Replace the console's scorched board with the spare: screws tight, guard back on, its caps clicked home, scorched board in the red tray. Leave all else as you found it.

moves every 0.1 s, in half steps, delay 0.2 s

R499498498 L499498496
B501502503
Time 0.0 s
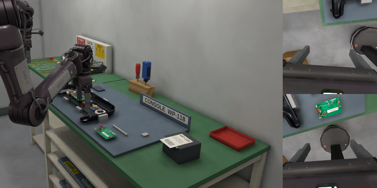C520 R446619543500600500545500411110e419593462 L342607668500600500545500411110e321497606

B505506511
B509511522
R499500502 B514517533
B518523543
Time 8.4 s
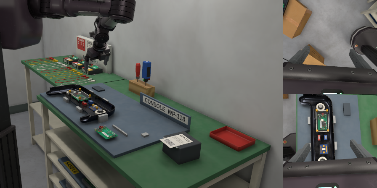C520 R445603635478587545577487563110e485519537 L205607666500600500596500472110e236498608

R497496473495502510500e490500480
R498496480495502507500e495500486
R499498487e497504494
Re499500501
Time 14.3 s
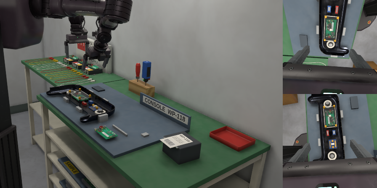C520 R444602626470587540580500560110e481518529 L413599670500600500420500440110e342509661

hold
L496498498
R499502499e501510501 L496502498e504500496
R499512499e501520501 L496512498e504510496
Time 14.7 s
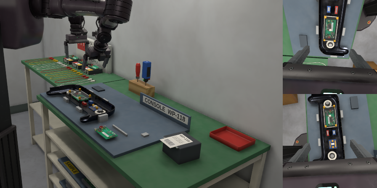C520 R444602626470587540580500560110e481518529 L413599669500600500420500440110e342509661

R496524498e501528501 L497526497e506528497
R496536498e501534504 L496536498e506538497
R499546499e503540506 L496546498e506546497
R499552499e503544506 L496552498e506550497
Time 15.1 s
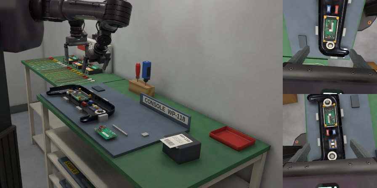C520 R444606626470587540580500560110e481522528 L413603669500600500420500440110e342512661

R497548500e503546506 L497548497e506550497
R496542498e501546501 L497540497e504546499
R496538498e501540501 L497538497e504542499
R497534497e503534503 L496536498e506538497
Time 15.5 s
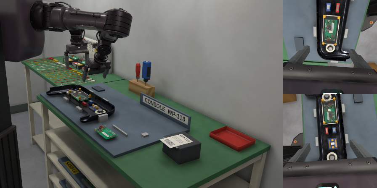C520 R444618626470587540580500560110e481532529 L413615669500600500420500440110e342522661

R497532497e501534501 L496532498e506536497
R497530500e501536501 L497530500e504534496
R497536500e503540503 L497536500e506540497
R497536497e501538501 L497536497e504540499
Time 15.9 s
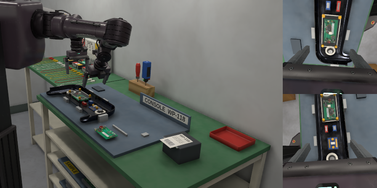C520 R444626626470587540580500560110e481540529 L413623669500600500420500440110e342531661

R499530499e501530501 L497530497e504534499
R499526499e503528503 L496526498e503530497
R496534498e501536504 L496534498e504536496
R496538498e501544501 L497538500e506542497
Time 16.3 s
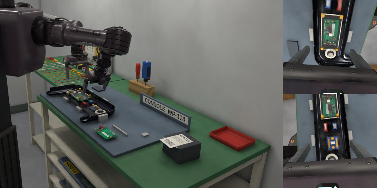C520 R444633626470587540580500560110e481548529 L413630669500600500420500440110e342539661

R497530500e500540500 L499530499e504538499
R499518499e499530499 L497518497e503526497
hold
hold
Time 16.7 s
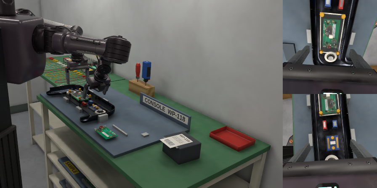C520 R444641626470587540580500560110e481557529 L413638669500600500420500440110e342547661

hold
hold
hold
R499500499500500500460 L498508513500500500460e509498495
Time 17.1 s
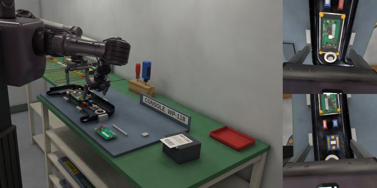C520 R444641625470587540580500560110e481558528 L413638669500600500420500440110e342548661

R499500499500500500460 L499516531501500499460e516496491
R497500500500500500460 L499528550501500499460
L497542559
L497548544
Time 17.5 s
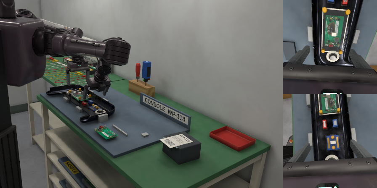C520 R444641625470587540580500560110e481558528 L413641674500600500420500440110e343547660

R499498499500500500460 L499548520501498499460
R497498497500500500460 L498536504501498499460
R496498498500500500460 L496522498501500499460
R487500512500500500460 L492516494501500501471
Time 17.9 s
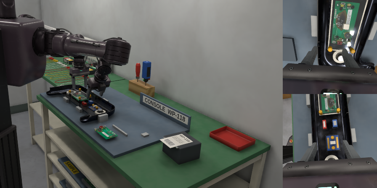C520 R444641626470587539580500560070e481558528 L413651683500600500421500439060e347554659

R476502530500500500460
R459506553500500500460
R446508574501500499470
R438508584
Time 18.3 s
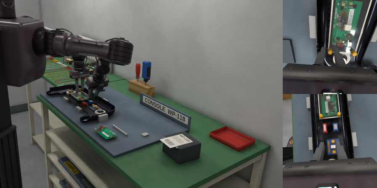C520 R441642630470587540580500560030e483559533 L413654682500600501421501439024e347556659

R435508583
R440510576501500501500
R447514567e495510605 L497498497
R465526542
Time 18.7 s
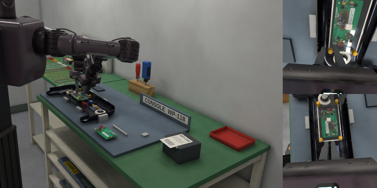C520 R427644649470587540580500561000e490563559 L413654683500600501421500439024e347556659

R482536519
R494536503
R497528497
R499520499
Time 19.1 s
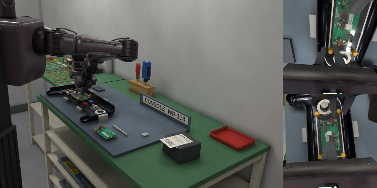C520 R421651658469586540580500560000e489566575 L413654683500600501421500439024e347556658

R497518497
R497520497
hold
hold
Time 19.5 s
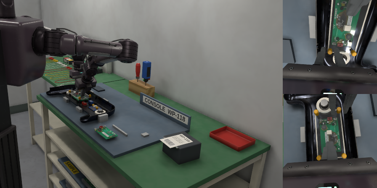C520 R421653658469586541580499560000e488567576 L413653682500600501421501439024e347556658

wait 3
L499498501
L498498504
hold
hold
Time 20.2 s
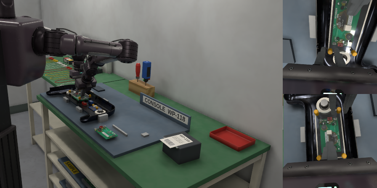C520 R421653658469586541580500560000e488567576 L413654682500600501421501439024e348556658

hold
L497500500499502499476
hold
L497500500500500500500
hold
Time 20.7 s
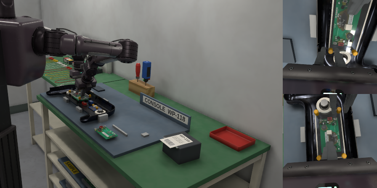C520 R421653658469586541580500560000e488567576 L413654683500600501420501439024e348556658

hold
R497520497
hold
hold
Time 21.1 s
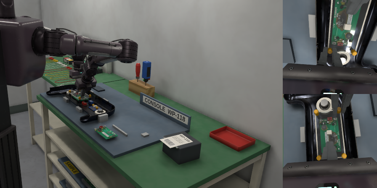C520 R421653658469586541580499560000e488567576 L413654682500600500420500439012e348556658

L500488503
L499478501
L497456500
L489450497
L460464480
L427478464
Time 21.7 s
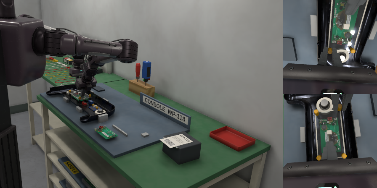C520 R421653658469586541580500560000e488567576 L413649683500600501420501439012e346553659

L402490454
L391500448
L395508447
L409518453
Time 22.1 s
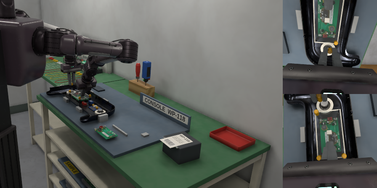C520 R421653658469586541580500560000e488567576 L399643676501600501421501439012e329548666

L438538467
L465556483
L483560494
L496554498
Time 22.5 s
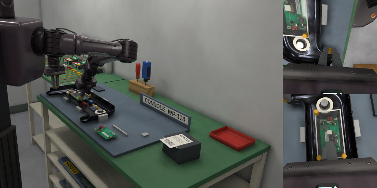C520 R421653658469586541580499560000e488567576 L379648666501600501420501439012e312550670

L499540499
L499524501
L497512500
hold
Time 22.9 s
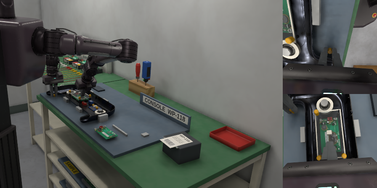C520 R421653658469586541580500560000e488567576 L378659665500600500420500439012e312556670

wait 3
L499500501
hold
hold
L500500500500500500512
hold
hold
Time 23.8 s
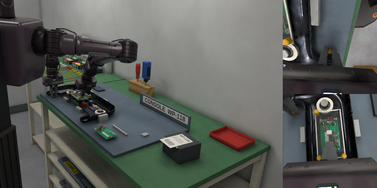C520 R421653658469586541580500560000e488567576 L378661665500600500420500439012e313557670

hold
hold
hold
hold
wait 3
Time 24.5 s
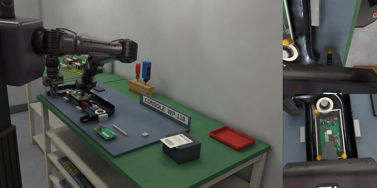C520 R421653658469586541580500560000e488567576 L378661665500600501420500439018e313557670

L499492501
L499476501e501480499
L501452501
L507430502
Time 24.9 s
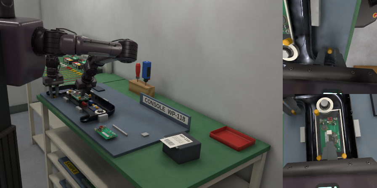C520 R421653658469586541580500560000e488567576 L378660665500600501420500439024e313557670

L528432510
L560454521
L581482529
L586504529
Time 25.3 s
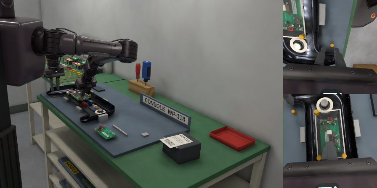C520 R421653658469586541580499560000e488567576 L381647666500600501420501439024e313549669

L567520523
L533534513
L510538505
L500530503
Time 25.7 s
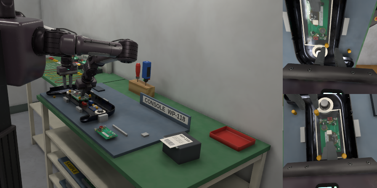C520 R421653658469586541580500560000e488567576 L399647672500600500420500439024e330551666

L499518501
L497508500
hold
hold
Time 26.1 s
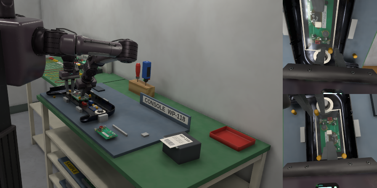C520 R421653658469586541580500560000e488567576 L400653673500600500420500439024e332555666

hold
L500500500500500500476
hold
hold
hold
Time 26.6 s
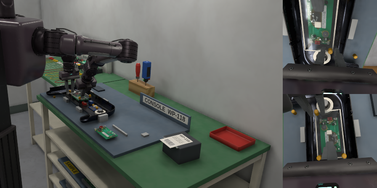C520 R421653658469586541580500560000e488567576 L400654673500600501420500439024e332555666

hold
hold
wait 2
L499490501e501490499
L499478501e497484500
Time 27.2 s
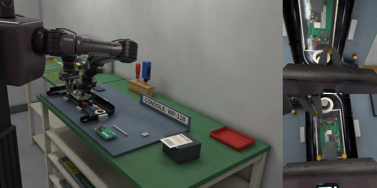C520 R421653658469586541580499560000e488567576 L400654672500600500420500439012e332555666

L497460500e494476500
L492456497e490476501
L467464479e469476507
L441478462
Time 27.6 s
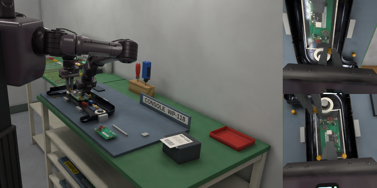C520 R421653658469586541580500560000e488567576 L400649672500600501420501439012e332552666

L429496451
L427516450
L448540464
R499518496 L473556482
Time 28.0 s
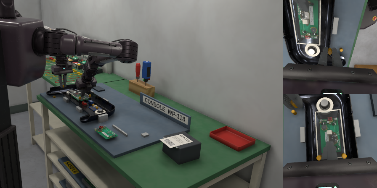C520 R421653658469586541580499560000e488567576 L389644665500600501420501439012e320548668

R499504496 L489558494
R499488493 L496552498
R503464486 L499536499
R512448475 L496520496
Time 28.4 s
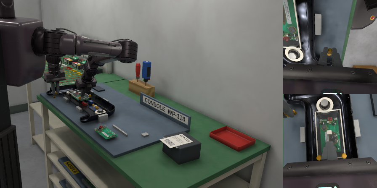C520 R421653658469586541580500560000e488567576 L382655660500600500421500439012e316554670

R531464448 L496508496
R549486426 L497502497
R552500426
R544510438
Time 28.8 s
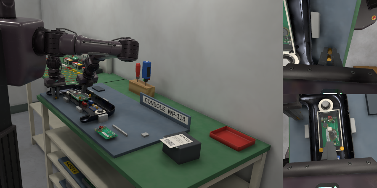C520 R425645652470586540580500560000e490564566 L382661660500600500420500439012e317558670

R526528460
R509544483
R502552496
R499550499
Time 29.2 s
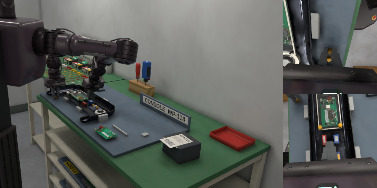C520 R435648638469586540580500560000e488562548 L382661660500600501420500439012e317558670

R499538499
R499526496
R497518497
R497518497
